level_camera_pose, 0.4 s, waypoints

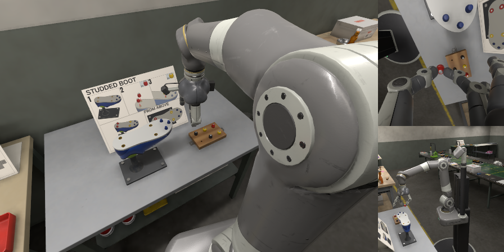R 16 458 484, 0 100 2, -13 -2 99, 9, tips 0 -18 175, 30 100 174, 0 14 178, -30 100 174. Base. Head -14 46. Camera 694, 0 72 70, 100 0 0
R504614371500600502487498599009t500500500i500500500m500500500r500500500 B500500500 E500500

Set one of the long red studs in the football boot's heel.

R488604359500600501418500557000t500503498m500494498r500501500
